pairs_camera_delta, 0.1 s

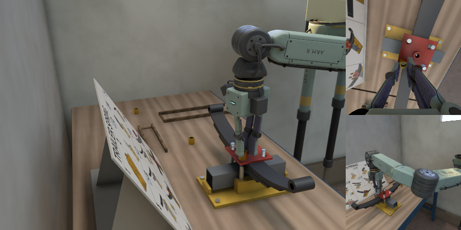R 171 76 783, 3 93 37, 87 -21 45, 17. Base. Camera 515, -3 -92 -39

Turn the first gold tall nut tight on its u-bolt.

position x=+1 y=-2 z=-2 rotation rx=+0.3 ry=+7.4 rz=+3.1 grip=-7
